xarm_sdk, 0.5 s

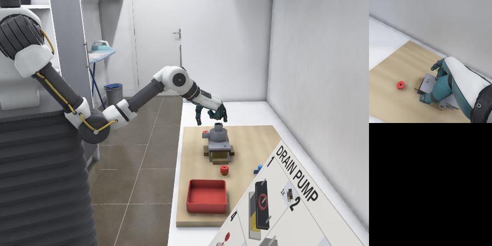R 588 -214 1004, 20 21 -96, 92 -38 11, 53, tips 15 0 124, 15 94 126, 6 44 74, -10 41 66, -22 39 59. Base. Camera 80 -1206 1390, 35 87 -33, 92 -38 -3
arm.set_servo_cartesian([588.2, -213.6, 1004.3, 173.5, -15.5, 69.4])
arm.set_gripper_position(474)
arm.move_thumb(15.5, 0.1, 124.2)
arm.move_index(14.9, 93.6, 125.8)
arm.move_middle(6.5, 43.6, 74.1)
arm.move_ring(-9.7, 40.5, 65.9)
arm.move_little(-21.6, 39.3, 59.5)
base.move(0.0, 0.0, 0.0)

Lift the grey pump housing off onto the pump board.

arm.set_servo_cartesian([578.8, -268.9, 1024.5, 176.4, -25.8, 32.2])
arm.move_thumb(15.5, 0.3, 124.2)
arm.move_index(14.9, 93.8, 125.8)
arm.move_middle(6.5, 43.7, 74.3)
arm.move_ring(-9.7, 39.8, 65.7)
arm.move_little(-21.2, 39.3, 58.9)
base.move(0.0, -0.1, 0.0)
